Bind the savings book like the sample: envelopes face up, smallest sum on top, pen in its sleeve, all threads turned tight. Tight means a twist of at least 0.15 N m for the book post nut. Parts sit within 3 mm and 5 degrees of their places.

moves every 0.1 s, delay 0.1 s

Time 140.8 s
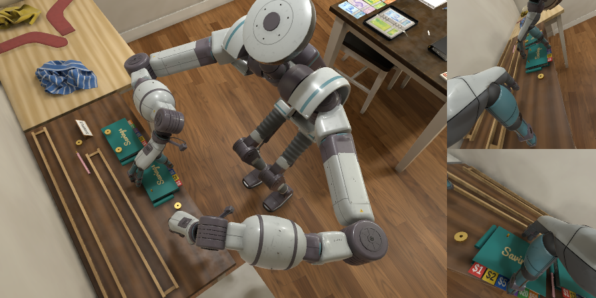C556 R431789420502600498415501447119t521487652i530630653m506630655e406767536 L471781356501600499587499450083t521514652i521376654m509446593e601747340

R482477508501499503500e495482508
R473485512501499502500
R468493514
R466497514
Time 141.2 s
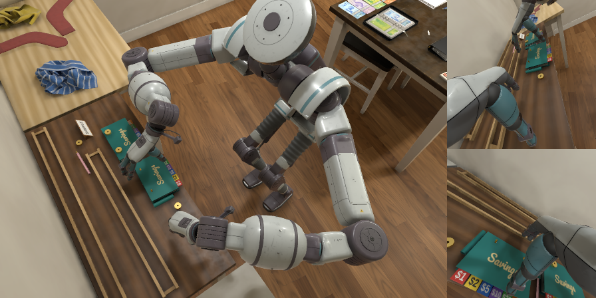C556 R422783424499600499416499446119t521486652i530630653m506630655e405762542 L471781356501600499587499450083t521514652i521376654m509446593e601747340

R467498514500499500500
R467498514e501493526
R467498514e501492525
R466497514
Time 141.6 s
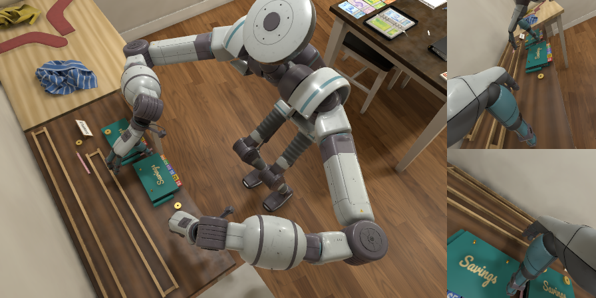C556 R408782429499600500417499445119t521486652i530630653m506630655e405760552 L471780356501600499587499451083t521514652i521376654m509446593e601747340

R467498514500499500500
R467498514
R467498514
R467498513
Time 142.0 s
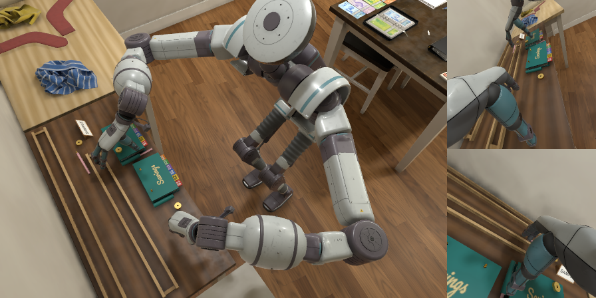C556 R393781435499600500417499444119t521486652i530630653m506630655e405758560 L471781356501600499587499451083t521514652i521376654m509446593e601747340

R467498514500499500500e502493518
R467498514
R467497514
R467497514499499501500
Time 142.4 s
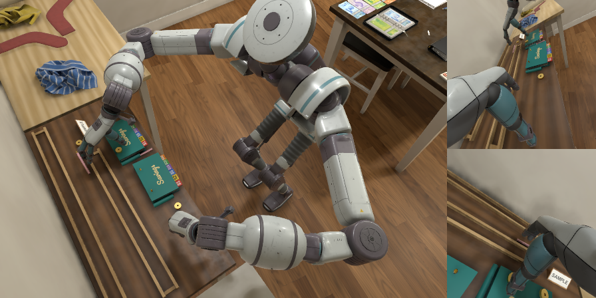C556 R381780440499600500418500443119t521486652i530630653m506630655e406756566 L471781356501600499587499451083t521514652i521376654m509446593e601747340

R467498514
R466498514
R468498513500500500500
R472499512e501494507
